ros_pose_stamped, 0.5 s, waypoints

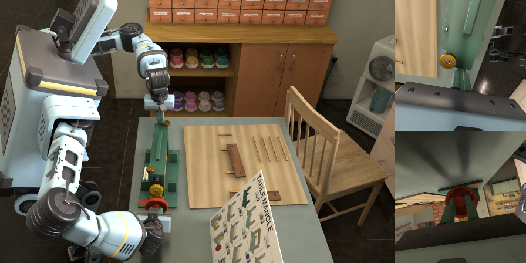R 251 -422 58, 36 78 -50, -91 42 0, 23. L 392 -97 165, 1 0 -100, -91 42 0, 0. Base. Camera 5 -1207 1128, 34 68 -65, 91 -42 4
right_pose: {position: {x: 0.2508, y: -0.4220, z: 0.0584}, orientation: {x: -0.466, y: 0.731, z: 0.269, w: 0.419}}
right_gripper: {position: 0.0235}
left_pose: {position: {x: 0.3922, y: -0.0967, z: 0.1650}, orientation: {x: -0.540, y: 0.842, z: 0.000, w: 0.003}}
left_gripper: {position: 0.0000}
base: {forward: 0.0000, left: 0.0000, turn_left: 0.000}

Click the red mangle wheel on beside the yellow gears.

right_pose: {position: {x: 0.2542, y: -0.4147, z: 0.0584}, orientation: {x: -0.468, y: 0.730, z: 0.266, w: 0.421}}
right_gripper: {position: 0.0000}
left_pose: {position: {x: 0.3910, y: -0.0982, z: 0.1642}, orientation: {x: -0.540, y: 0.842, z: 0.000, w: 0.002}}
base: {forward: 0.0000, left: 0.0001, turn_left: 0.000}
